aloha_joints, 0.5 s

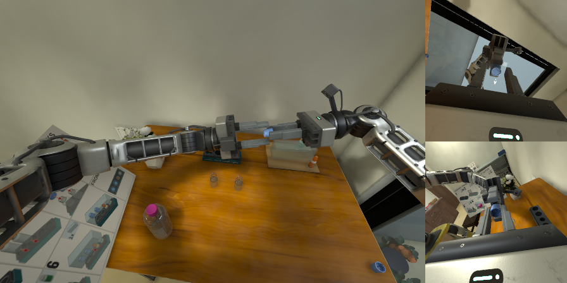R joints 36 45 -33 89 -52 72 -60, 461 -132 273, -1 98 -21, 97 -5 -25, 22. L joints 61 22 -89 77 15 42 -25, 460 -110 269, 0 -98 21, 26 20 95, 40. Torso joints 443. Base. Camera 121 5 568, 71 4 -70, 6 -100 0
[1.069, 0.390, -1.556, 1.346, 0.257, 0.732, -0.438, 0.36, 0.627, 0.791, -0.573, 1.549, -0.906, 1.251, -1.055, 0.20, 0.443, 0.000, 0.000, 0.000]

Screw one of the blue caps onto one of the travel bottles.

[1.069, 0.389, -1.555, 1.344, 0.257, 0.732, -0.437, 0.06, 0.627, 0.791, -0.573, 1.549, -0.906, 1.251, -1.055, 0.00, 0.443, 0.000, 0.000, 0.000]
